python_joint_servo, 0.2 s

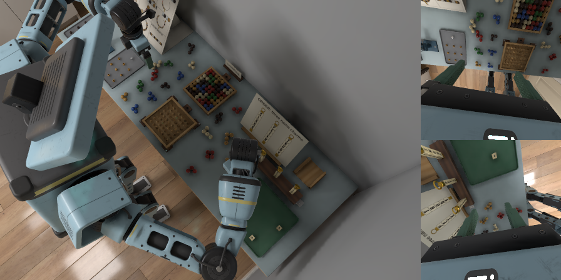R joints 80 62 -60 112 82 -101 136, 427 -337 215, 0 0 -100, -100 -1 0, 60. L joints 107 47 -79 122 98 -100 75, 381 193 292, 0 0 -100, 0 -100 0, 110. Torso joints 487. Base. Camera 215 -527 1310, 17 29 -94, 82 -57 -3
right.servo_j([1.392, 1.089, -1.045, 1.959, 1.437, -1.766, 2.367])
right.gripper.move(0.060)
left.servo_j([1.862, 0.828, -1.374, 2.126, 1.708, -1.745, 1.314])
left.gripper.move(0.110)
torso.move(0.487)
base.move(0.000, 0.000, 0.000)

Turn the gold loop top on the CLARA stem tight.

right.servo_j([1.389, 1.092, -1.045, 1.959, 1.441, -1.765, 2.366])
left.servo_j([1.862, 0.828, -1.374, 2.127, 1.708, -1.746, 1.315])
